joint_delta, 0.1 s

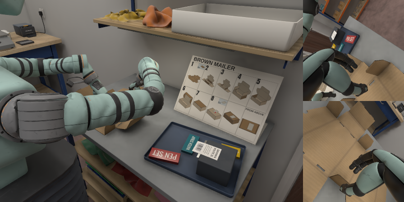R joints 78 31 -59 64 117 -83 -22, 576 -39 886, 0 -14 -99, 4 99 -14, 37, tips 13 15 104, 18 64 106, 3 64 105. L joints 65 40 -54 121 89 -81 17, 403 -9 930, 19 2 -98, -3 100 1, 39, tips 13 -13 105, 18 -65 105, 3 -64 105. Torso joints 227. Base. Camera -60 -647 1415, 66 53 -52, 62 -78 -1

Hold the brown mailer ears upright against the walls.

R501497500496500500499501t500500500i500500500m500500500 L502442460490421493542486t501486498i500510498m500504499 B500500500
